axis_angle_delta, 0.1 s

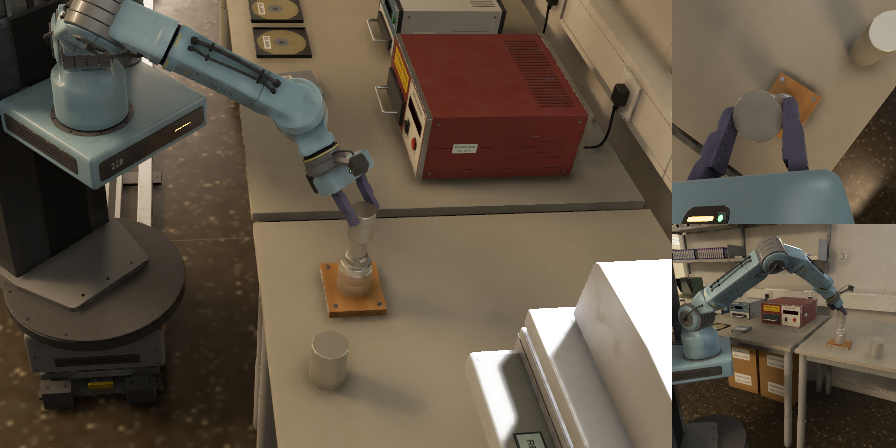R 749 -33 187, 67 -2 -74, -2 -100 1, 43. Base. Camera 1343 -964 1130, -42 63 -66, 78 62 8

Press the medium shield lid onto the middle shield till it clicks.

position: 0.0 0.0 -1.4; gripper: 3.3
base: 0.0 0.0 0.0
